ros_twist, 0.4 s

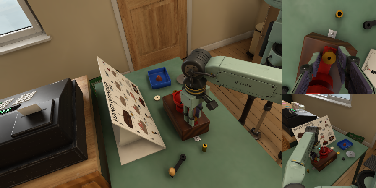R 624 -53 109, 0 0 -100, 100 10 0, 34. Base. Camera 915 273 672, -23 -69 -69, -87 46 -17

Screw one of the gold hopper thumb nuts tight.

twist: {linear: {x: 0.000, y: 0.000, z: 0.000}, angular: {x: 0.00, y: 0.00, z: 0.01}}
gripper: {position: 0.000}
cmd_vel: {linear: {x: 0.000, y: 0.000}, angular: {z: 0.000}}
